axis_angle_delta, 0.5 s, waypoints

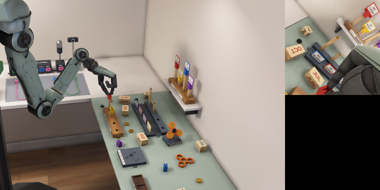R 496 220 923, 14 -24 -96, 99 12 11, 0, tips 16 44 147, 21 69 151, 8 52 86, -13 49 77. Base. Camera 388 -1562 1945, 14 85 -50, 99 -13 6

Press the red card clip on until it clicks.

position: 0.1 -0.2 -0.1; rotation: -0.43 0.90 0.09 1.5; thumb: 0.4 0.4 0.0; index: 0.2 -1.1 -0.3; middle: 0.0 0.0 0.0; ring: 0.0 0.0 0.0
base: 0.0 0.0 0.0
